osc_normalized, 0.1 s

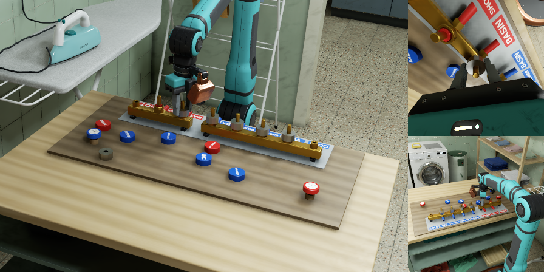R 587 65 82, 0 0 -100, -95 32 0, 39. Base. Camera 2171 1005 1004, -77 -42 -48, -50 86 6

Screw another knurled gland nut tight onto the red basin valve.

[0.000, 0.000, 0.000, 0.000, 0.000, -0.342, 0.47, 0.000, 0.000, 0.000]
